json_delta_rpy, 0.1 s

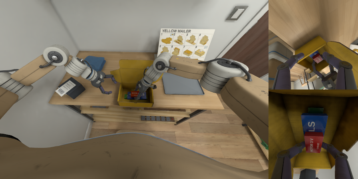R 402 23 51, -2 37 -93, -100 -4 0, 40, tips 0 -28 146, 0 28 146. L 401 175 119, 17 -47 -87, 87 -34 36, 53, tips 0 35 146, 0 -34 147. Base. Head 5 57. Camera 89 8 601, 53 4 -84, 8 -100 0

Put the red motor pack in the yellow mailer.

{"right": {"position": {"x": -0.2, "y": -0.9, "z": 0.2}, "grip": 0.20}}
